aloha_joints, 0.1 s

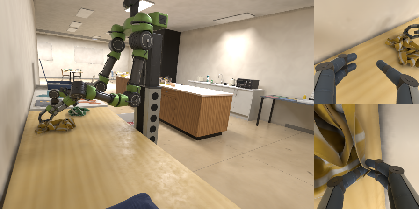R joints 7 15 71 0 -84 -1, 648 -291 838, 66 -7 -75, 74 -8 67, 0, tips 0 -6 142, 12 5 145, -12 5 144. L joints 12 3 106 63 -105 43, 560 146 1021, 60 -45 -66, -60 -80 0, 41, tips 0 30 146, 12 -29 147, -12 -29 146. Torso joints 726. Base. Camera 616 1260 1309, -54 -81 -21, -84 54 7
[0.211, 0.053, 1.845, 1.092, -1.832, 0.744, 0.33, 0.000, 0.030, 0.146, 0.012, -0.029, 0.147, -0.012, -0.029, 0.146, 0.128, 0.267, 1.231, 0.005, -1.463, -0.020, 0.00, 0.000, -0.006, 0.142, 0.012, 0.005, 0.145, -0.012, 0.005, 0.144, 0.726, 0.000, 0.000, 0.000]

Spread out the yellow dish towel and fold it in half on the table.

[0.211, 0.054, 1.850, 1.092, -1.833, 0.748, 0.32, 0.000, 0.030, 0.146, 0.012, -0.029, 0.147, -0.012, -0.029, 0.147, 0.129, 0.265, 1.237, 0.005, -1.469, -0.021, 0.00, 0.000, 0.013, 0.131, 0.012, -0.011, 0.137, -0.012, -0.011, 0.137, 0.726, 0.000, 0.000, 0.000]
